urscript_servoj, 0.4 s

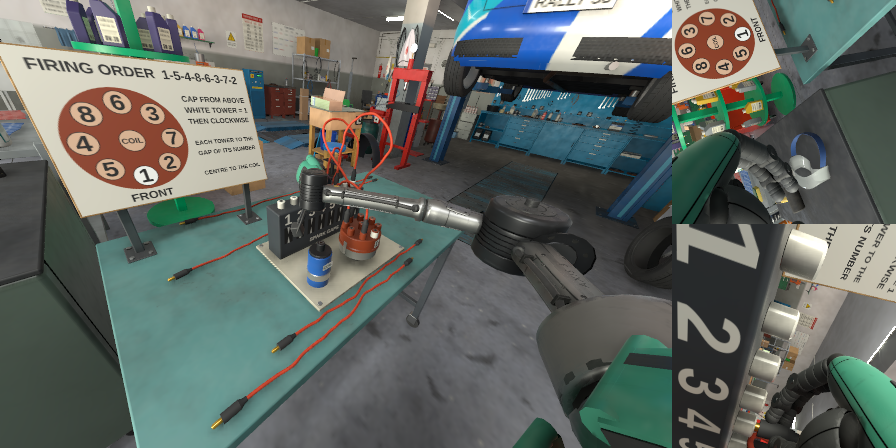R joints 99 51 -90 96 8 -72 17, 704 -337 991, 41 -85 -33, 91 39 12, 7, tips 13 36 123, 25 57 124, 11 60 125, -10 43 56, -22 42 51. L joints 102 76 -46 122 72 -99 -26, 469 370 1145, 35 68 -64, -75 61 25, 24, tips 15 -27 124, 24 -66 125, 7 -66 125, -10 -40 66, -21 -39 60. Torso joints 174. Base. Head -30 22. Camera 176 -45 1238, 71 -46 -54, -49 -87 11
servoj([1.7273, 0.8873, -1.5754, 1.6708, 0.1414, -1.2551, 0.2909]) # right
rq_move(236) # right
set_thumb([0.013, 0.036, 0.123]) # right
set_index([0.025, 0.057, 0.124]) # right
set_middle([0.011, 0.060, 0.125]) # right
set_ring([-0.010, 0.043, 0.056]) # right
set_little([-0.022, 0.042, 0.051]) # right
servoj([1.7734, 1.3341, -0.7986, 2.1326, 1.2519, -1.7297, -0.4499]) # left
rq_move(191) # left
set_thumb([0.015, -0.027, 0.124]) # left
set_index([0.024, -0.066, 0.125]) # left
set_middle([0.007, -0.066, 0.125]) # left
set_ring([-0.010, -0.040, 0.066]) # left
set_little([-0.021, -0.039, 0.060]) # left
set_torso([0.174])
set_base([0.000, 0.000, 0.0000])
set_head([-0.5211, 0.3842])

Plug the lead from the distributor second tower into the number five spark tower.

servoj([1.7060, 0.8973, -1.5710, 1.6665, 0.1454, -1.2401, 0.3293]) # right
rq_move(255) # right
set_thumb([0.022, 0.070, 0.106]) # right
set_index([0.021, 0.041, 0.117]) # right
set_middle([0.005, 0.042, 0.115]) # right
set_little([-0.021, 0.041, 0.051]) # right
servoj([1.7775, 1.3226, -0.8001, 2.1276, 1.2466, -1.7374, -0.4493]) # left
rq_move(192) # left
set_base([0.000, 0.000, -0.0005])
set_head([-0.5183, 0.3842])
